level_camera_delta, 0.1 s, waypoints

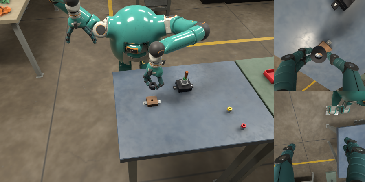R -310 659 958, 0 100 0, 100 0 5, 126, tips 0 -75 146, 12 74 147, -12 74 147. L 86 797 747, -1 100 0, 74 1 -68, 34, tips 0 25 145, 12 -25 146, -12 -26 146. Base. Camera 912, 0 75 66, 100 0 0

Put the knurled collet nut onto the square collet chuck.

R500500500500500500500 L579474535501460500486t500487496i500510497m500511497
